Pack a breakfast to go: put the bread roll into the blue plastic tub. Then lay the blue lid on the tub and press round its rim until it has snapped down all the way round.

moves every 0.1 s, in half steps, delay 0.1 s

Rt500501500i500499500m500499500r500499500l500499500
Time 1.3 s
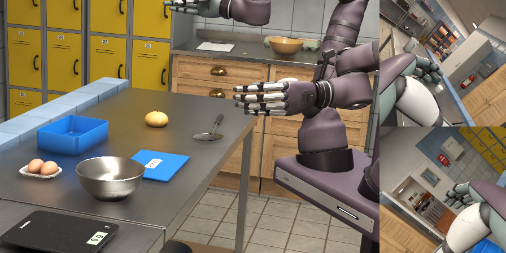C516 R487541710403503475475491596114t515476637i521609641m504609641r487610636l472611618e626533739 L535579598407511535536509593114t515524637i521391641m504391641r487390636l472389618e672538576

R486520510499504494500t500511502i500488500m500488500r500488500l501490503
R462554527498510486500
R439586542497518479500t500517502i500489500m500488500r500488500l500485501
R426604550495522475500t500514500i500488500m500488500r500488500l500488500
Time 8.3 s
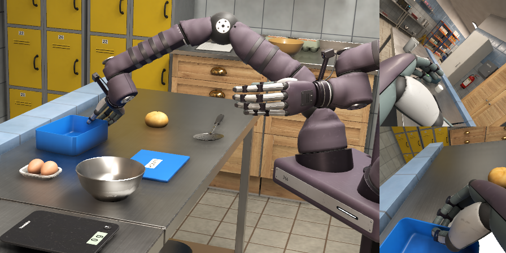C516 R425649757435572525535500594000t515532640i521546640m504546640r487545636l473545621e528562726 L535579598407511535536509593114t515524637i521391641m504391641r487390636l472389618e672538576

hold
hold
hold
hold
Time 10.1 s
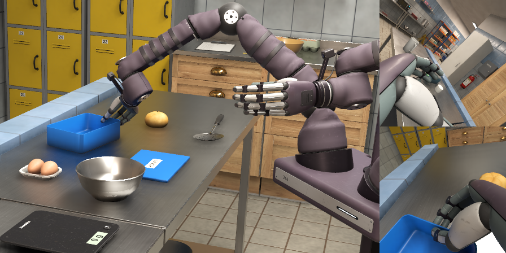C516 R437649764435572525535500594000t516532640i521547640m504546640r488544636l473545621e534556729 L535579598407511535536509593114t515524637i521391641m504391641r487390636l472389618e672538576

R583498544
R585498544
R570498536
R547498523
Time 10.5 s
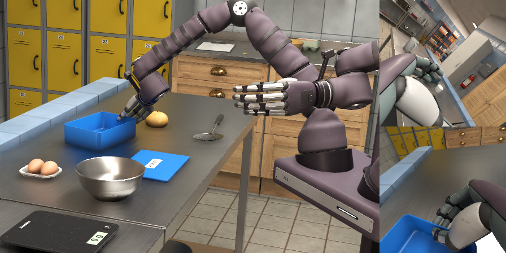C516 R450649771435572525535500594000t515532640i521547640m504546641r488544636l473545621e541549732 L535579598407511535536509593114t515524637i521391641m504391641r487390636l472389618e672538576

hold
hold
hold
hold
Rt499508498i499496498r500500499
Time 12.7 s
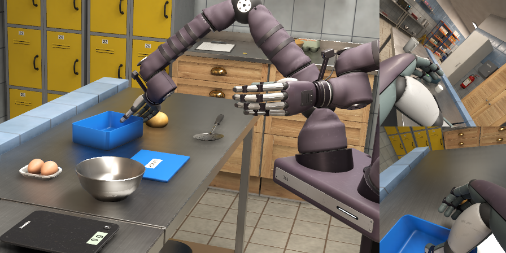C516 R454649773435572525535500594061t515504640i521580640m504580640r487580636l472583621e544547733 L535579598407511535536509593114t515524637i521391641m504391641r487390636l472389618e672538576

R502462500
R502448500
R502442498
R502438498
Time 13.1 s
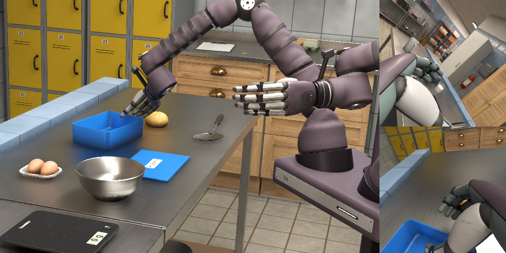C516 R454643773435572525535500594061t515504640i521580640m504580640r487580636l472583621e546545733 L535579598407511535536509593114t515524637i521391641m504391641r487390636l472389618e672538576

R502442498
R502456500
hold
hold
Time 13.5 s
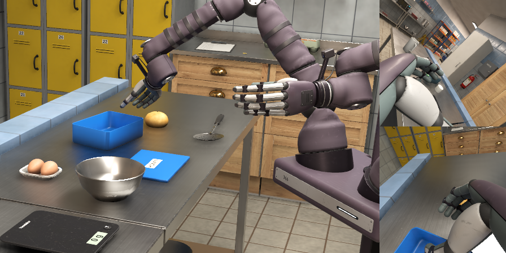C516 R454635773435572525535500593061t515504640i521580640m504580640r488580636l472583621e551542733 L535579598407511535536509593114t515524637i521391641m504391641r487390636l472389618e672538576

hold
hold
R535494523500498500500t500494500i500505500m500505500r500506500l500506500
R568490546t500482500i500517500m500517500r500518500l500518500
R595486568500496500500t500476499i500525500m500525500r500523501l500521500
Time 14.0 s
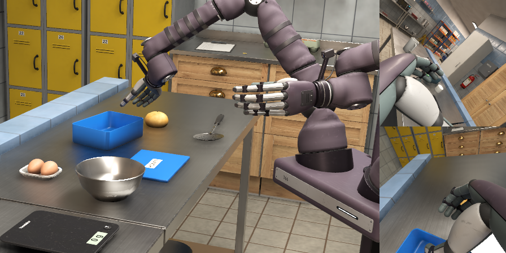C516 R454635773435572524535500594062t515503640i521581640m504581640r488581636l472584621e552541733 L535579598407511535536509593114t515524637i521391641m504391641r487390636l472389618e672538576

R607486574r500518500
R609486574500496500500r500510500
R609488574500496500500t500498499
R609486574l500501500
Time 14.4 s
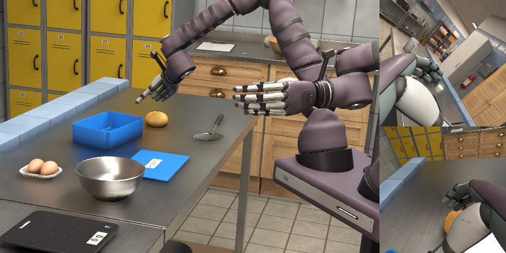C516 R469633784434572523533500594110t515480639i521605640m504605641r487605636l472605621e564535736 L535579598407511535536509593114t515524637i521391641m504391641r487390636l472389618e672538576

R605486572500496500500
R577490552l500503499
hold
hold
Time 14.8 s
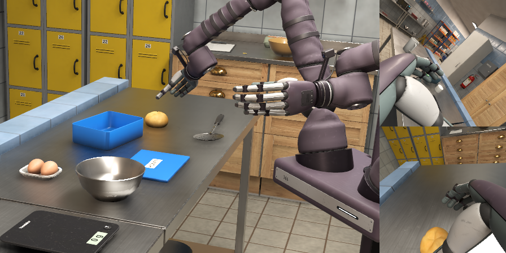C516 R485631796434572522531500595111t515479638i521605640m504605640r487606636l472607620e575531736 L535579598407511535536509593114t515524637i521391641m504391641r487390636l472389618e672538576

R506498503
hold
hold
R488530502t500504501i500495500m500496500r500496500l500497500
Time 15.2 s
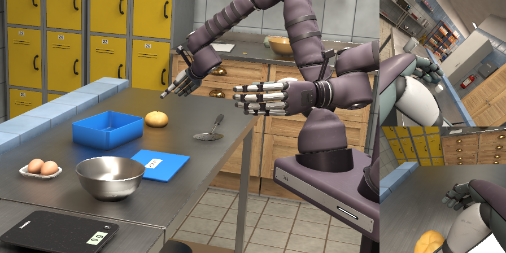C516 R487631797434572521531500595111t515479638i521605640m504605640r487606636l472607620e577530736 L535579598407511535536509593114t515524637i521391641m504391641r487390636l472389618e672538576

R475564505t500510503i500496501m500498500r500495500
R465592505t500503501i500496500m500496500r500497500l500498500
R461598506i500499500r500499500l500502498
R467588507
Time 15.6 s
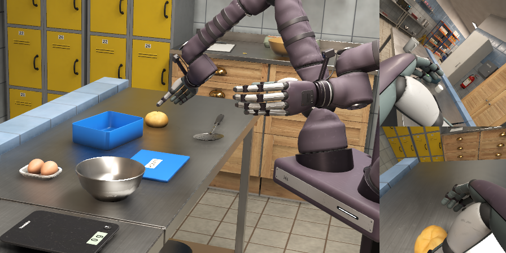C516 R483640798434572521531500595101t515485640i521601641m504602640r487602636l473600623e569534738 L535579598407511535536509593114t515524637i521391641m504391641r487390636l472389618e672538576

R473576506
R481564503
R488554502e456536514
R494538501
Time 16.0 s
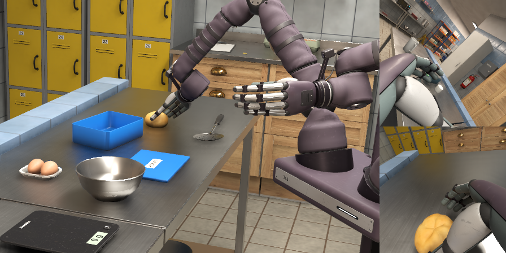C516 R479653799434572521531500595103t515483640i521601641m504601640r487602636l473600623e556541740 L535579598407511535536509593114t515524637i521391641m504391641r487390636l472389618e672538576

hold
R502506500
hold
Rr498500500
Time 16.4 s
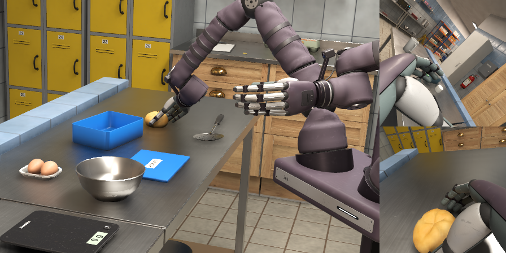C516 R478656799434572522531499595103t515483640i521601641m504601640r489602636l473600623e553544741 L535579598407511535536509593114t515524637i521391641m504391641r487390636l472389618e672538576

hold
Rt500505500i500495500m500495500r498495500l499502497
R502494500
R502488502t500505500i500495500m500495500r498494500
R502486500t500504500i500495500m500495500r499494501l500497499
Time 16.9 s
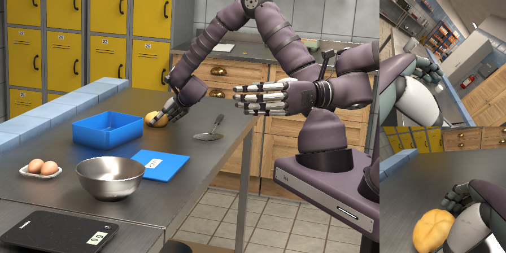C516 R478656799434572522531499595094t515488640i521596641m504597640r488599635l472601621e553544741 L535579598407511535536509593114t515524637i521391641m504391641r487390636l472389618e672538576

Rt500504500i500495500m500495500r500494500l500495500
R502492500t500504500i500495500m500495500r500495500l500495500
Rt499504500i500495500m500495500r500495500l500495500
Rt499504500i500495500m500495500r500495500l500495500
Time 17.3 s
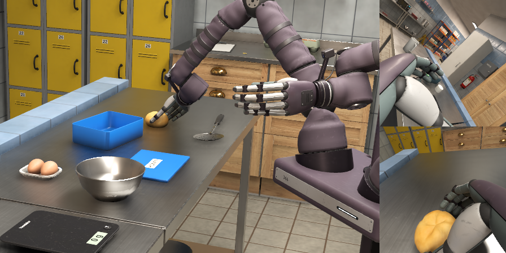C516 R478655799434572522531500595084t516492640i521591641m504591640r488592636l472596621e554543741 L535579598407511535536509593114t515524637i521391641m504391641r487390636l472389618e672538576

Rt500504500i500495500m500495500r500495500l500495500
Rt500504500i500495500m500495500r500495500l500495500
Rt500505500i500495500m500495500r500495500l500495500
Rt500499500i500495500m501500500r500495500l500495500
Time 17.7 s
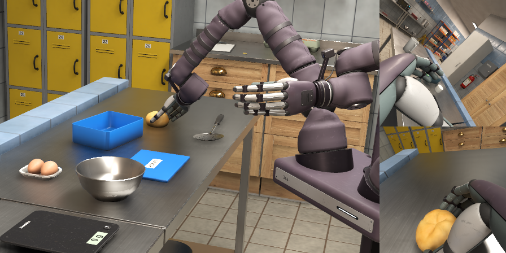C516 R478655799434572522531500595074t515496640i521584641m504586641r488586636l472590621e554543741 L535579598407511535536509593114t515524637i521391641m504391641r487390636l472389618e672538576

Rt500499500i500495500m500501500r500495500l500495500
Ri500495500r500495500l500495500
Ri500495500r500495500l500495500
Rt500502500i500499500m500499500r500497500l500496500
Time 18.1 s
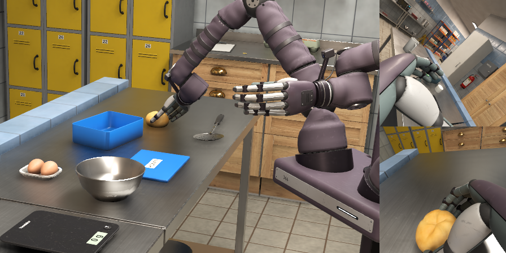C516 R478655799434572522531500595073t515495640i521579641m504586641r488579636l472583621e554543741 L535579598407511535536509593114t515524637i521391641m504391641r487390636l472389618e672538576

Rt500507501i500499500m500498500r500499500
Rt500511500i500497499m500497499
Rt500511500i500495499
Rt500511500i500492499m500495499r500498500l500499500
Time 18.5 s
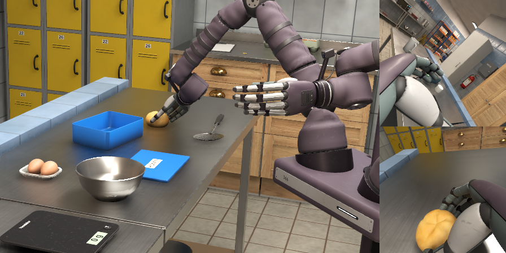C516 R478655799434572522531500595069t515498640i521579641m504585640r488578636l472580621e554543741 L535579598407511535536509593114t515524637i521391641m504391641r487390636l472389618e672538576

Ri500491499m500494500l500497500
hold
Rr500498500
R502492498
R502488498
R502478500
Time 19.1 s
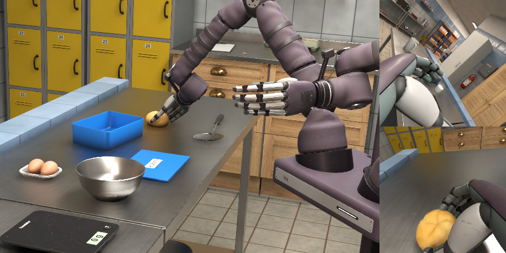C516 R478654799434572522531500595067t516499640i521578641m504584641r487576636l473577621e554543741 L535579598407511535536509593114t515524637i521391641m504391641r487390636l472389618e672538576

R502470500
R502456500
R502442498
R502428498t499511500i499492499m500494499r501497499l500498500
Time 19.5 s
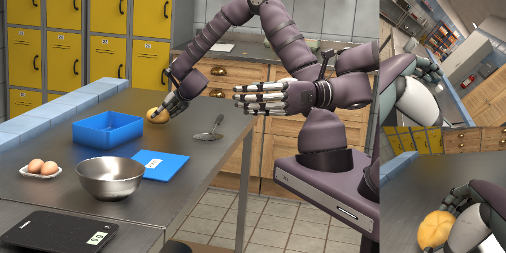C516 R478650800434572522531500595065t516500640i521576640m504583641r487577636l473577621e557541740 L535579598407511535536509593114t515524637i521391641m504391641r487390636l472389618e672538576

R502422498
R502438498
hold
hold
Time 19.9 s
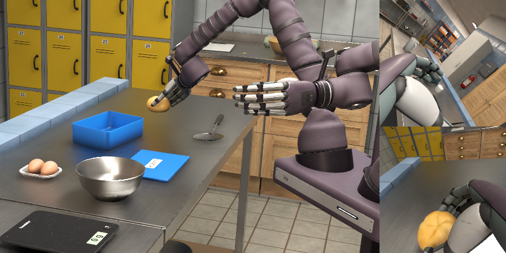C516 R478639799434572522531500595064t515500640i521575641m504582641r488576636l473576621e564536739 L535579598407511535536509593114t515524637i521391641m504391641r487390636l472389618e672538576

hold
hold
hold
R500460500500498498500
R497424495498494498500
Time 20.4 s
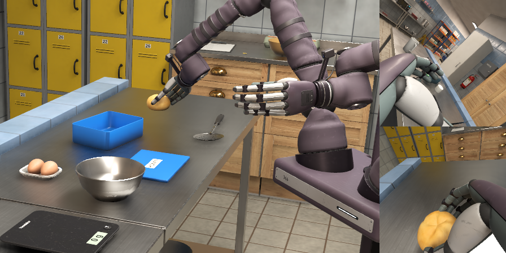C516 R478638799434572521531500595064t515500640i521575641m504582641r488576636l473575621e565536738 L535579598407511535536509593114t515524637i521391641m504391641r487390636l472389618e672538576

R479406475499492496500
R459416450499488496500
R435444420499488494500
R417468403499488494500
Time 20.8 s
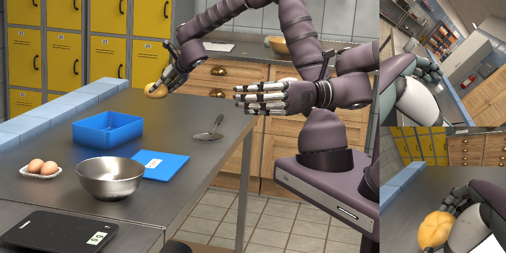C516 R474626795435574518527500596064t515500640i521575641m504582641r488576636l473575621e572532737 L536579598407511535536509593114t515524637i521391641m504391641r487390636l472389618e672538576

R408486392499488494500
R405492387499488496500
R405496385499488496500
R405496385499488496500
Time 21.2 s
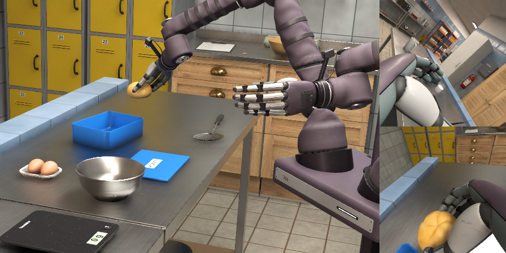C516 R460623778436576514521500598064t515500640i521575641m504582641r488576636l473575621e567534735 L535579598407511535536509593114t515524637i521391641m504391641r487390636l472389618e672538576

R405496385499488496500
R407498388499488496500
R412512394499488496500
R425532406499490496500
